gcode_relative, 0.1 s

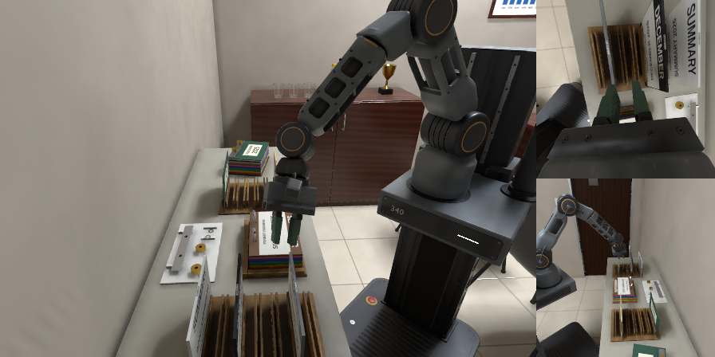R 554 -114 186, 46 27 -84, 75 -63 21, 22. Base. Camera 908 212 569, -61 -64 -46, -72 70 -1

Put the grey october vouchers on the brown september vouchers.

G91 G1 X7.0 Y13.5 Z-2.9 A1.6 B2.5 C-0.5 S21.9
